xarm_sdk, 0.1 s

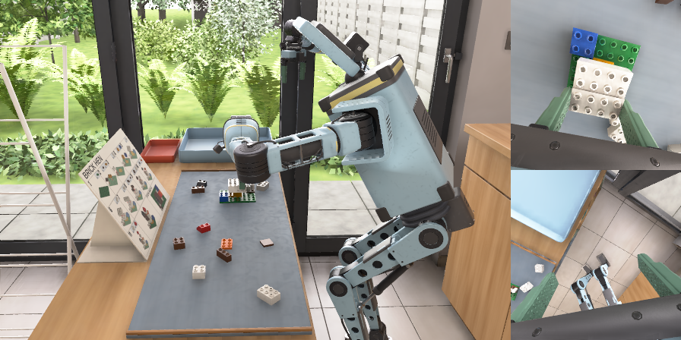R 458 -320 1111, 0 0 -100, -38 -93 0, 110. L 469 213 828, 0 1 -100, 45 -89 -1, 63. Base. Camera -135 1547 1446, 36 -86 -36, -92 -38 0
right.set_servo_cartesian([457.7, -320.4, 1110.9, 180.0, 0.1, -22.2])
right.set_gripper_position(850)
left.set_servo_cartesian([468.7, 212.8, 827.6, -179.4, -0.1, 26.6])
left.set_gripper_position(484)
base.move(0.0, 0.0, 0.0)

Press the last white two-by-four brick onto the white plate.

right.set_servo_cartesian([458.6, -320.0, 1110.3, 180.0, 0.2, -22.2])
left.set_servo_cartesian([468.7, 212.8, 815.6, -179.4, 0.1, 26.5])
left.set_gripper_position(414)
base.move(0.0, 0.1, 0.0)
